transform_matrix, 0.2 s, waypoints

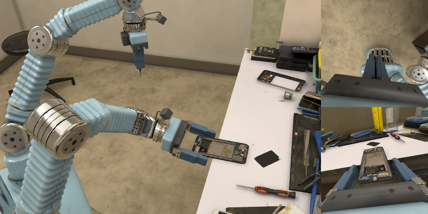R 548 -251 1, 69 -69 -21, -71 -70 0, 94. L 498 81 117, 0 0 -100, -18 -98 0, 7. Camera 166 -832 695, 31 72 -62, 90 -44 -6
right matrix: 0.150 -0.710 0.688 0.548 -0.154 -0.704 -0.693 -0.251 0.977 -0.002 -0.215 0.001; gripper: 0.094
left matrix: 0.984 -0.180 -0.002 0.498 -0.180 -0.984 0.000 0.081 -0.002 0.001 -1.000 0.117; gripper: 0.007

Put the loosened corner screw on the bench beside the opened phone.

right matrix: 0.158 -0.710 0.686 0.542 -0.161 -0.704 -0.692 -0.245 0.974 -0.001 -0.226 0.011
left matrix: 0.984 -0.180 -0.002 0.498 -0.180 -0.984 -0.001 0.081 -0.002 0.001 -1.000 0.117; gripper: 0.000
